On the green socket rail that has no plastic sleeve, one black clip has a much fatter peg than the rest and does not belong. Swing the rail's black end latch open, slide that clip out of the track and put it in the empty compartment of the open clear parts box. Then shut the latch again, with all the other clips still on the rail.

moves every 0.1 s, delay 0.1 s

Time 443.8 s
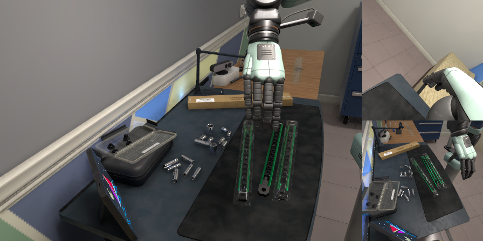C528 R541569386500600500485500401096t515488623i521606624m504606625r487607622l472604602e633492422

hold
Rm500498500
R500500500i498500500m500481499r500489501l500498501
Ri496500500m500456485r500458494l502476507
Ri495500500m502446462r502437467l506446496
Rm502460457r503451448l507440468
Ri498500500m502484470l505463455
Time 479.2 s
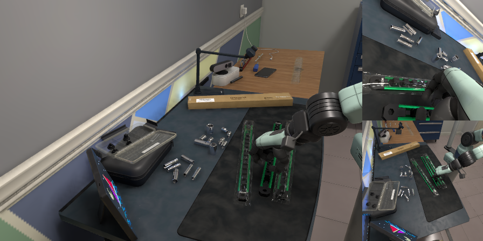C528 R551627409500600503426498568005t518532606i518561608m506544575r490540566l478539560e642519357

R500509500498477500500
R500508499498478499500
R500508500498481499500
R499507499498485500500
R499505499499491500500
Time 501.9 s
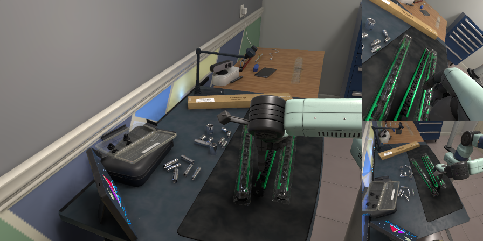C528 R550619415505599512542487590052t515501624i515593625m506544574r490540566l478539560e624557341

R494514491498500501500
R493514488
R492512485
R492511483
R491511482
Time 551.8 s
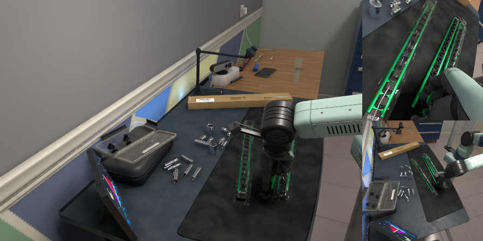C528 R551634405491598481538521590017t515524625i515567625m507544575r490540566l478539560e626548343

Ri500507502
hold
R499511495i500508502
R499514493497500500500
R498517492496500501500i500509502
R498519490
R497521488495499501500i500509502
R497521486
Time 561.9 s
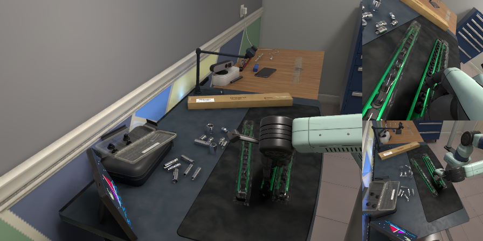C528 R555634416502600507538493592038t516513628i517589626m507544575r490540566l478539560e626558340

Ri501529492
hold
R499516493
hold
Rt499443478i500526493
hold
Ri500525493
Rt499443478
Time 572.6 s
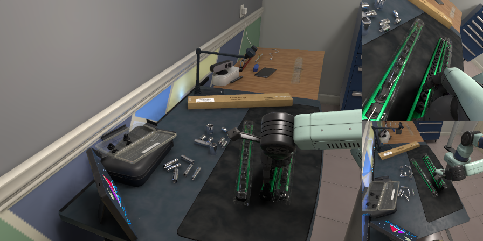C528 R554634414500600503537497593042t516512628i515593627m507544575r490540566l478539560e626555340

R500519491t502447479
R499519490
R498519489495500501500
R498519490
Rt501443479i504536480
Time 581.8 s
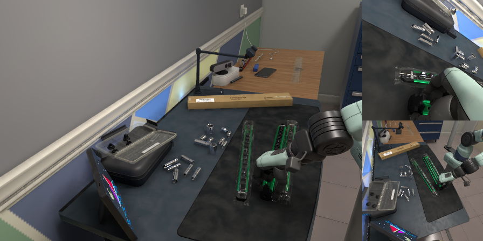C528 R549634397500600499428501569009t515530625i516564625m506544574r490540566l478539560e643526351

Rt500499500i500496500
Rt500498500
Ri500496500
Ri500496500
Ri500496500
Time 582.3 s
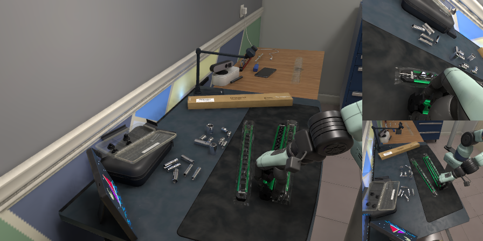C528 R549634397500600499428501569006t515530625i516559625m506544574r490540566l478539560e643526351

Ri500496500
Ri500495500
Ri501495500
Rt501506499i501496499
Rt501512498i501492497m500500498r500500498l501500498
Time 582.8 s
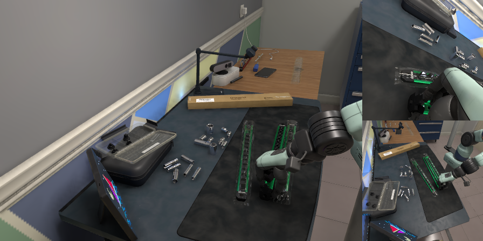C528 R549633397500600499428501569005t515529625i516554626m506544574r490540566l478539560e643526351

Rt501516496i502488495m500500497r500500497
Rm500500497r500500497l501500497
Rm500500497r500500497
Rm500500497r500500497l501500497
Rt502513496m500500497r500500497
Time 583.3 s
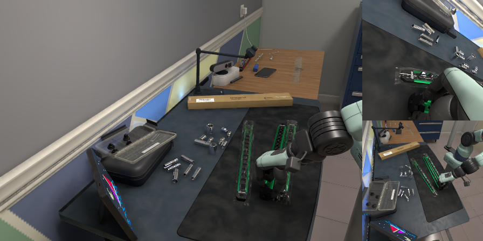C528 R549634397500600499428501569002t514532625i516554626m506544570r490540562l479539556e643526351

hold
Rm500500497r500500497l500500498
hold
R500499501m500500497l500501498
R500497501m500500497r499501498
R500495501
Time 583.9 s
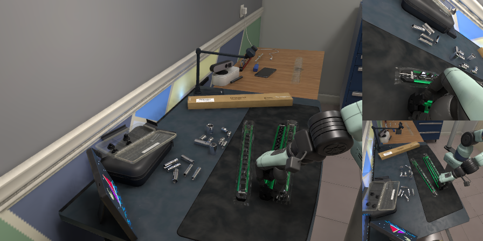C528 R549633397500600499428501569002t514532624i516555626m506544565r491540558l479540552e643526351

R501492501
R501489502m500501499r500502499l500501499
R502486503
R502482505
R503478506
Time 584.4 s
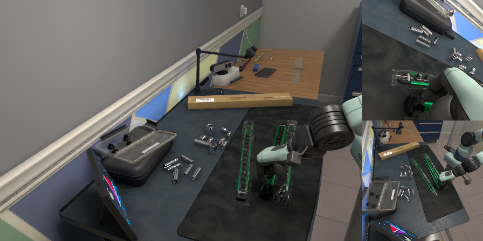C528 R550629398500600499428501569003t514532624i516555626m506545563r490542556l478541551e646523352

R503474507
R503471506
R502476505
R501484503
hold
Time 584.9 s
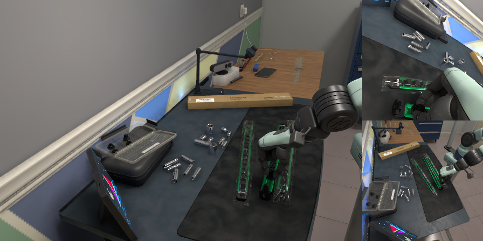C528 R550619400500600499428501569003t514532624i516555626m506545563r490542556l478541551e651518356

hold
hold
hold
R491495506
R481490513
R468484521
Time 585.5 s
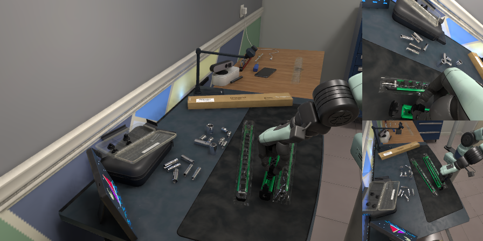C528 R549617401500600499428501569003t514532624i516555626m506545563r490542556l478541551e649518357

R460480527
R453477532
R448476536
R445476537
R444478538
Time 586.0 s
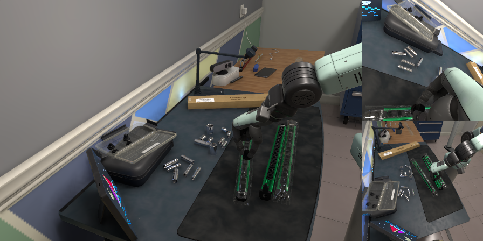C528 R531609412500600499428501569003t514532624i516555626m506545563r490542556l478541551e631515365

R445481538e451506524
R445484538t503513496r500501499l500501500e451510525
R445486537e451513526
R445489537e451515529
R444491537e452518531
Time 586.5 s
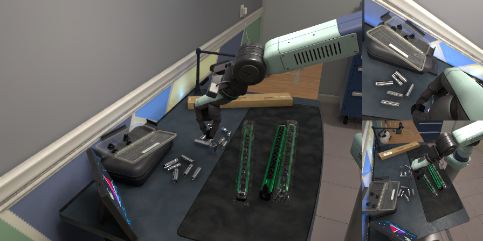C528 R507601427500600499428501569003t515532624i516555626m506545563r490543556l478542551e610519375

R445494538e452522532
R444496537
R445499537
R447501535
R451503533
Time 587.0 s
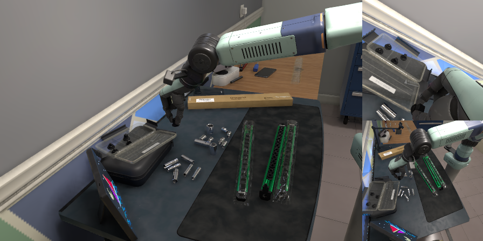C528 R484599441500600499428501569003t515532624i516555626m506545563r490543556l478542551e590530389

R458503528
R467503523
R480502514
hold
R497500502
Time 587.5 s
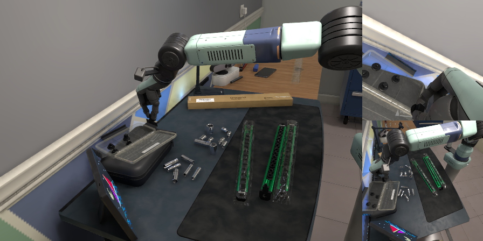C528 R469600451500600499428501569003t515532624i516555626m506545563r490543556l478542551e580539400

hold
hold
hold
R493503505
R485507511
R476516517
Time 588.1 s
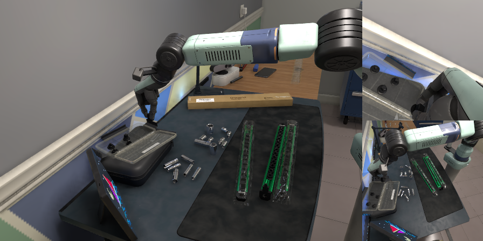C528 R467601452500600499428501569003t515532624i516555626m506545563r490543556l478542551e578541402

R473523519
R477531516
R484533511
R492530505
R496524503
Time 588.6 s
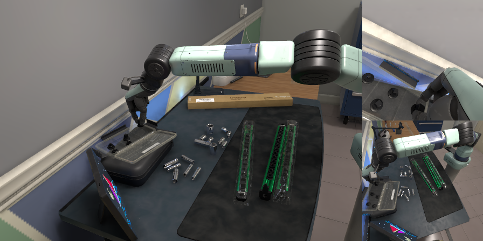C528 R458611458500600499428501569003t515532624i516555626m506545563r490543556l478542551e571553411

R499517501
R500512500
hold
R500504499
hold
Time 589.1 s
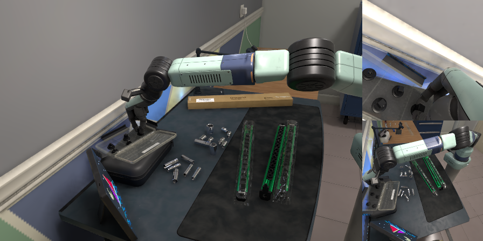C528 R458617458500600499428501569003t515532624i516554626m506545563r490543556l478542551e570555411

hold
hold
R500502500t502510498i502491497
Rt500503499i500497499
Rt500499500i500501500
